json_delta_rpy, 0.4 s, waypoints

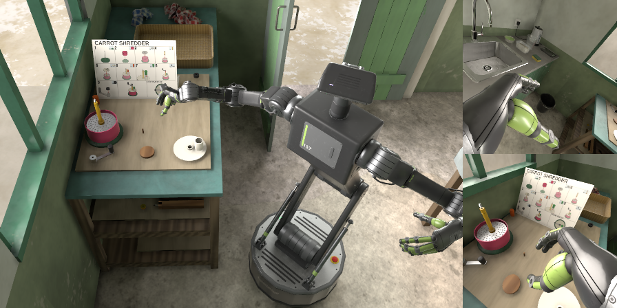R 298 -669 272, 44 -27 -86, -54 -84 -1, 52, tips 15 15 124, 24 81 125, 6 83 125, -10 40 65, -21 39 58. L 232 414 456, 12 -86 -50, -99 -14 1, 96, tips 15 12 123, 21 -106 124, 4 -106 125, -13 -107 122, -28 -104 102. Base. Camera 1107 439 1575, -49 -42 -77, -68 73 3

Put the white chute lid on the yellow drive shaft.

{"right": {"position": {"x": -136.2, "y": 19.0, "z": -55.6}, "rotation": {"roll": 0.2, "pitch": 0.8, "yaw": -7.8}, "grip": 0.63, "thumb": {"thumb_x": 0.2, "thumb_y": -5.8, "thumb_z": -0.1}, "index": {"index_x": -0.3, "index_y": 2.8, "index_z": -0.1}, "middle": {"middle_x": 0.0, "middle_y": 1.7, "middle_z": -0.1}, "ring": {"ring_x": 0.2, "ring_y": 0.1, "ring_z": 1.7}, "little": {"little_x": 0.2, "little_y": -0.8, "little_z": 1.0}}, "left": {"position": {"x": -0.9, "y": 0.0, "z": 0.1}}, "base": {"forward": 0.0, "left": -0.1, "turn_left": 0.0}}
